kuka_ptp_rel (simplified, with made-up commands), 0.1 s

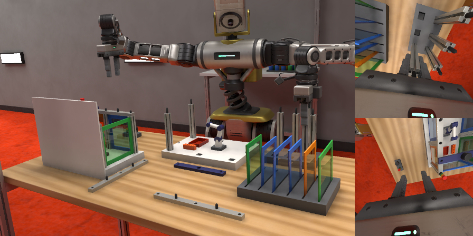R joints 116 74 -88 99 -78 115 -58, 380 -400 316, 0 0 -100, 100 -9 0, 39. L joints 84 80 -80 113 -90 94 -61, 373 371 160, 0 0 -100, -100 8 0, 20. Torso joints 420. Base. Camera 1548 579 477, -84 -49 -24, -49 87 -7

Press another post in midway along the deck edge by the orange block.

R: PTP_REL {A1 -0.02, A2 0.00, A3 -0.01, A4 -0.05, A5 -0.02, A6 -0.01, A7 -0.05}
L: PTP_REL {A1 0.50, A2 -3.05, A3 0.71, A4 0.63, A5 0.46, A6 1.21, A7 3.70}
L: GRIP(0.0)
